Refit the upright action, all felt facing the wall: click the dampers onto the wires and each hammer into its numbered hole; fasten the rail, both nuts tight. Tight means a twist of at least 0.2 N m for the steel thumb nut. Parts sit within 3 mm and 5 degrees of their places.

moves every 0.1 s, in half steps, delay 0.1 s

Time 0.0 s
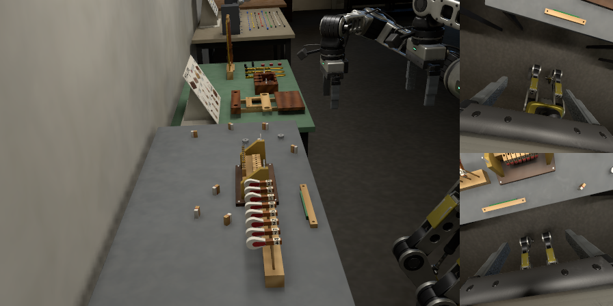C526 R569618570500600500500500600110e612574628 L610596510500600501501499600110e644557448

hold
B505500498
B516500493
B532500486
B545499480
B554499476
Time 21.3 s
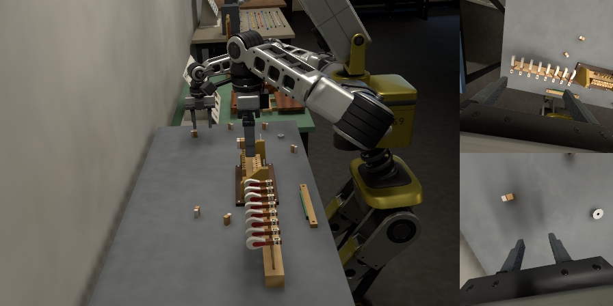C526 R463669658501600499600499502048e533604670 L506609481500600500502500600110e555578435

R452532588502498502500
R465526562
R478518535
R489508515
hold
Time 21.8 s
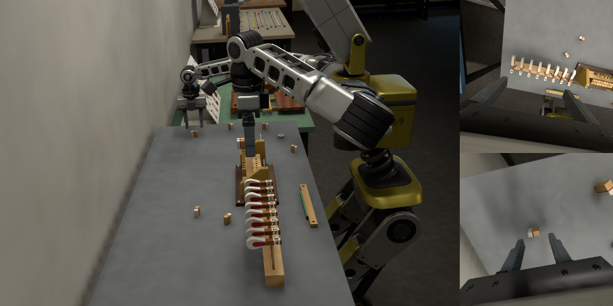C526 R455675673501600500600499503048e526608664 L506609481500600500502500600110e555578435

hold
hold
R498500498
R498508498
R496522500
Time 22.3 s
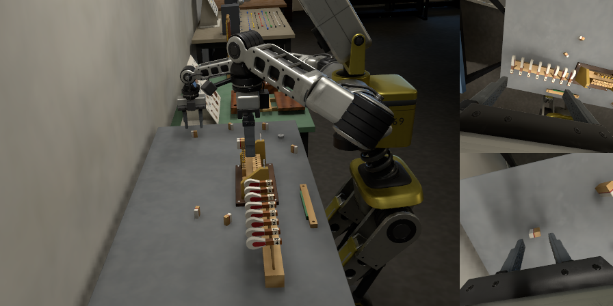C526 R455676673500600500600500503048e525609664 L506609481500600500502500600110e555578435

R494532500
R496536500
R500530500
R500520500
R500510500
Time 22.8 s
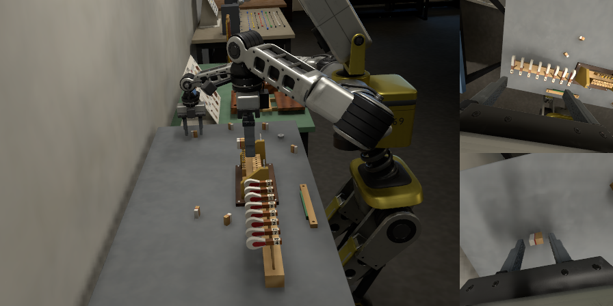C526 R454684673500600500600500503048e524613662 L506609481500600500502500600110e555578435

hold
R500502500
hold
hold
R500500500500500500464
hold
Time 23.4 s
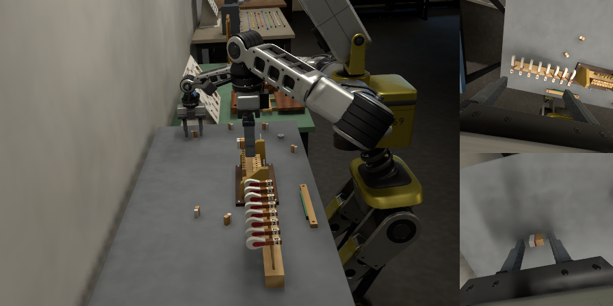C526 R454684673500600500600500503030e524613662 L506609481500600500502500600110e555578435

hold
hold
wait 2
R500488500
R502474498
R509462484e517470519
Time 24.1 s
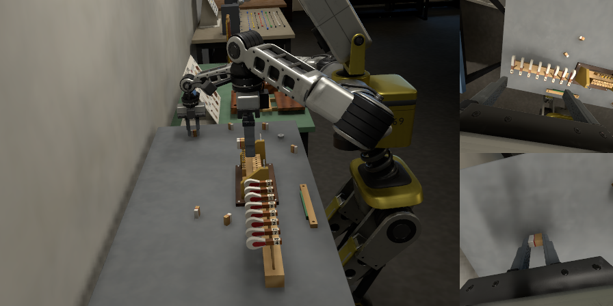C526 R454682673500600500600500503024e524612662 L506609481500600500502500600110e555578435

R518456463
R531452436
R542450412498502500500
R549450396
R553452389
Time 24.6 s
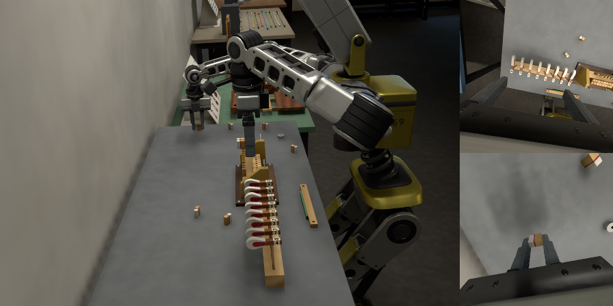C526 R463669654499600500600501502024e533603670 L506609481500600500502500600110e555579435

R553452385500502498500
R555454385e502472498
R555454385e494468490
R555456383498502498500
R553456383
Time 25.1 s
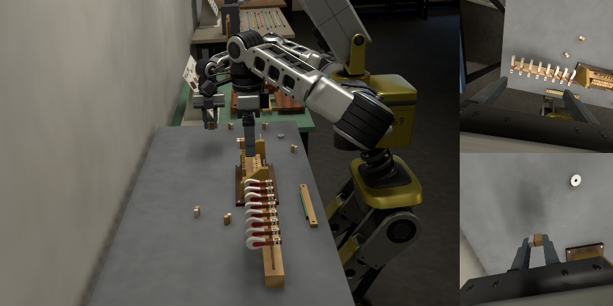C526 R478656623499600500600501501024e533595669 L506609481500600500502500600110e555579435

R553456383
R553460383
R555464385500502500500e462462450
R555470385
R551476390
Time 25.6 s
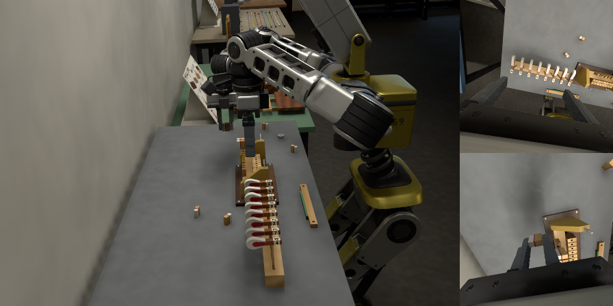C526 R493646592499600501600501500024e523587657 L506609481500600500502500600110e555579435

R544488404
R537496424
R524508451498502498500
R511518475
R504526492498500500500
